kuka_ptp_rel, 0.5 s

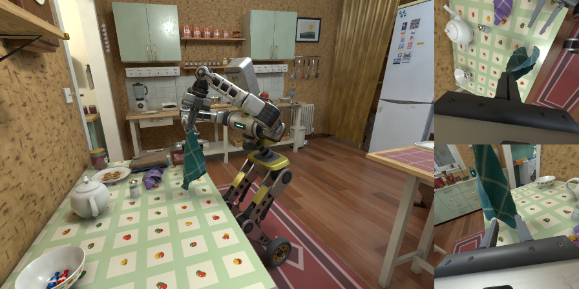R joints 103 34 -113 118 -17 -19 -66, 454 75 902, 44 87 -21, 89 -46 -1, 36. L joints 122 38 -80 80 100 -105 -55, 494 195 1085, 33 -7 -94, -92 19 -34, 2. Torso joints 238. Base. Camera 796 984 1268, -45 -84 -31, -87 48 -4

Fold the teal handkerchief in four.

R: PTP_REL {A1 3.01, A2 5.60, A3 -1.61, A4 6.04, A5 0.60, A6 0.11, A7 -0.64}
L: PTP_REL {A1 6.96, A2 -3.71, A3 -5.08, A4 -8.39, A5 4.15, A6 -1.11, A7 -4.04}
L: GRIP(2.6)
